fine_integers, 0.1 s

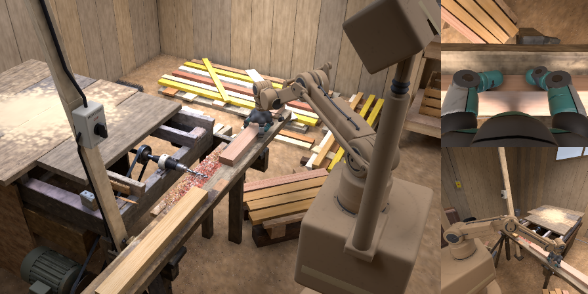R 594 -470 743, 1 0 -100, 50 87 0, 63, tips 0 -30 115, 26 15 117, -57 33 119. Camera -118 1172 1903, 40 -71 -57, -87 -49 0
59410,-47000,74271,8147,30294,46,6291,0,-2954,11459,2578,1488,11707,-5738,3313,11918

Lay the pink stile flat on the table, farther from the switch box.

59427,-47007,74124,8158,30337,46,4848,0,-3354,11759,1778,1088,11307,-2938,1713,11718
